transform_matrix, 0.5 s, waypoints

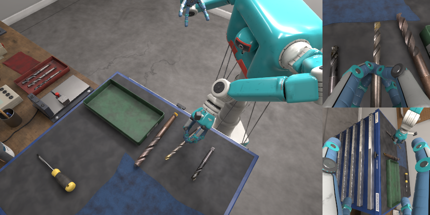R 352 -79 212, 2 88 -47, 94 14 31, 126, tips 0 -73 123, 72 0 123, 0 72 123, -72 0 123. L 483 453 73, 62 43 -65, 78 -28 56, 6, tips 0 3 120, 5 0 123, 0 -16 121, -17 0 122. Camera 624 779 773, -8 -56 -82, -99 14 0
right matrix: -0.343 0.939 0.019 0.352 0.443 0.144 0.885 -0.079 0.828 0.312 -0.466 0.212; gripper: 0.126; thumb: 0.000 -0.073 0.123; index: 0.072 0.000 0.123; middle: 0.000 0.072 0.123; ring: -0.072 0.000 0.123
left matrix: -0.054 0.779 0.624 0.483 0.857 -0.284 0.429 0.453 0.512 0.558 -0.653 0.073; gripper: 0.006; thumb: 0.000 0.003 0.120; index: 0.005 0.000 0.123; middle: 0.000 -0.016 0.121; ring: -0.017 0.000 0.122

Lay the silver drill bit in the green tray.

right matrix: -0.344 0.939 0.020 0.351 0.444 0.144 0.884 -0.078 0.828 0.313 -0.466 0.212
left matrix: 0.231 0.611 0.757 0.468 0.846 -0.510 0.154 0.463 0.481 0.605 -0.635 0.079; gripper: 0.000; thumb: 0.000 -0.027 0.088; index: -0.038 0.000 0.062; middle: 0.000 0.026 0.076; ring: 0.028 0.000 0.073
